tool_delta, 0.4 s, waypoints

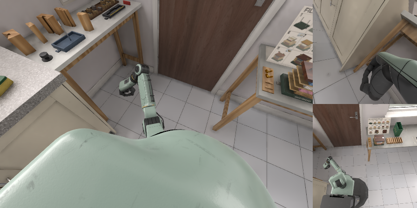R -214 726 499, -3 100 0, -100 -3 -7, 0, tips 22 48 128, 25 63 131, 8 53 78, -13 51 69. Base. Head 34 60. Camera 1266, 0 86 50, 100 0 0

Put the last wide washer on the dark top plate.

R500497603500500500501t501503499i501496498r500499500 B500500500
